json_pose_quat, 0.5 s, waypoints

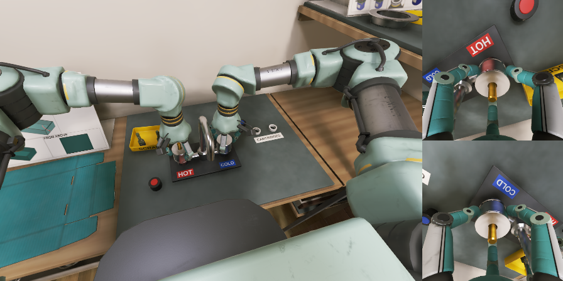R 454 -161 972, -1 0 -100, -8 100 0, 53, tips 0 -35 146, 31 17 146, -30 17 146. L 455 0 973, 0 0 -100, 0 100 0, 53, tips 0 35 146, 31 -17 146, -29 -17 146. Base. Head -14 51. Camera 100 -20 1446, 61 -16 -78, -25 -97 0
{"right": {"position": [0.454, -0.161, 0.972], "rotation": [0.003, 0.042, -0.999, -0.002], "gripper": 0.053, "thumb": [0.000, -0.035, 0.146], "index": [0.031, 0.017, 0.146], "middle": [-0.030, 0.017, 0.146]}, "left": {"position": [0.455, 0.000, 0.973], "rotation": [0.001, 0.002, 1.000, 0.001], "gripper": 0.053, "thumb": [0.000, 0.035, 0.146], "index": [0.031, -0.017, 0.146], "middle": [-0.029, -0.017, 0.146]}, "base": [0.000, 0.000, 0.000], "head": [-0.251, 0.884]}

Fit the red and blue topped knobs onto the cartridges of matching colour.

{"right": {"position": [0.454, -0.161, 0.970], "gripper": 0.063, "thumb": [0.000, -0.040, 0.146], "index": [0.034, 0.020, 0.146], "middle": [-0.035, 0.020, 0.146]}, "left": {"position": [0.455, 0.000, 0.972], "rotation": [0.001, 0.002, 1.000, 0.002], "gripper": 0.063, "thumb": [0.000, 0.039, 0.146], "index": [0.034, -0.019, 0.146], "middle": [-0.033, -0.020, 0.146]}, "head": [-0.249, 0.883]}
